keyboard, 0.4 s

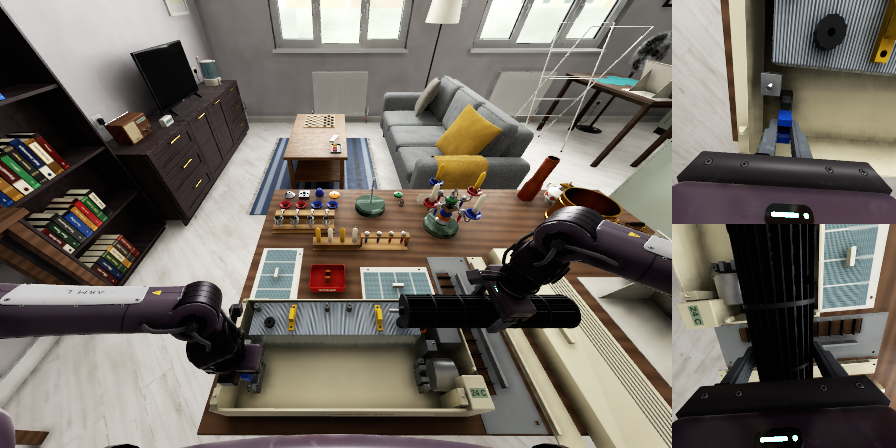R 368 550 242, 0 100 0, 0 0 100, 79. L -218 642 135, 0 100 0, 100 0 0, 17. Base. Head 0 45. Camera 756, 0 71 70, 100 0 0

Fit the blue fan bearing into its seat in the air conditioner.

R> x6 L> d2 f17 w1 k1 j3 x17
